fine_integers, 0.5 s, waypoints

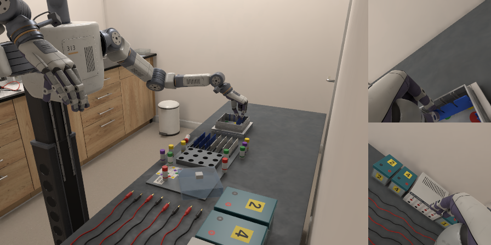R 444 -376 423, 0 0 -100, 100 0 0, 96, tips 15 -12 123, 21 106 124, 4 106 125, -13 107 122, -28 104 102. L 595 546 78, 12 1 -99, -98 -13 -12, 0, tips 16 -40 124, 17 -52 126, 6 -45 63, -10 -43 56, -22 -42 51. Base. Camera 985 -832 632, -42 82 -38, 89 45 -1
44364,-37552,42257,-22216,-22213,-2,9600,1496,-1203,12307,2111,10564,12424,395,10632,12533,-1254,10667,12163,-2813,10436,10223,59528,54639,7788,-22912,20143,-1191,0,1580,-4050,12435,1738,-5242,12572,614,-4469,6263,-998,-4298,5576,-2192,-4198,5112,0,0,0

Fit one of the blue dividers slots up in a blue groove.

44354,-37555,42253,-22212,-22212,-10,9600,1492,-1200,12307,2112,10562,12425,393,10631,12533,-1256,10666,12164,-2814,10435,10224,59643,54672,6303,-22901,20141,-1175,0,1567,-3836,12434,1698,-5472,12578,614,-4470,6251,-1008,-4323,5552,-2155,-4202,5126,1,1,3
